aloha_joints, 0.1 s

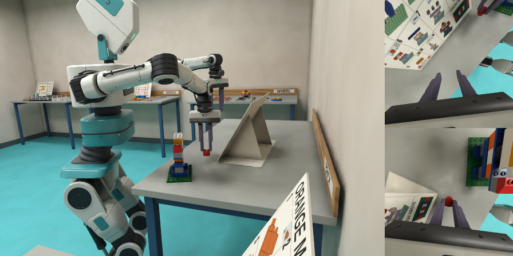R joints 102 20 -113 91 -78 71 -15, 477 -76 64, 0 0 -100, -99 16 0, 25. L joints 104 32 -96 74 -79 94 -24, 551 201 188, 0 0 -100, -91 -41 0, 48. Torso joints 332. Base. Camera 424 -1183 411, 0 97 -22, 100 -1 -5
[1.813, 0.552, -1.680, 1.296, -1.378, 1.648, -0.411, 0.38, 1.788, 0.351, -1.971, 1.580, -1.360, 1.248, -0.257, 0.19, 0.332, 0.000, 0.000, 0.000]

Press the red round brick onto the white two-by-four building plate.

[1.814, 0.552, -1.680, 1.297, -1.379, 1.647, -0.411, 0.38, 1.880, 0.430, -1.924, 1.680, -1.310, 1.325, -0.281, 0.00, 0.332, 0.000, 0.000, 0.000]
